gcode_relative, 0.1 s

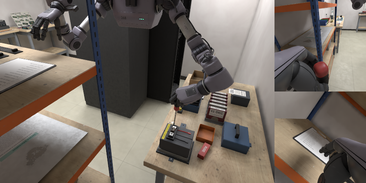R 537 -224 544, 26 -2 -97, 96 5 26, 96, tips 15 -12 123, 26 105 124, 5 106 125, -16 106 122, -40 102 103. L 442 391 291, -40 -30 -87, -55 83 -3, 25, tips 15 -26 124, 22 -65 125, 5 -65 125, -12 -43 56, -28 -40 51. Base. Camera 1144 476 755, -79 -33 -52, -39 92 0

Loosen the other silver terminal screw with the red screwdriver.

T2 G91 G1 X0.0 Y0.0 Z0.0 A0.0 B0.0 C0.0 S9.5
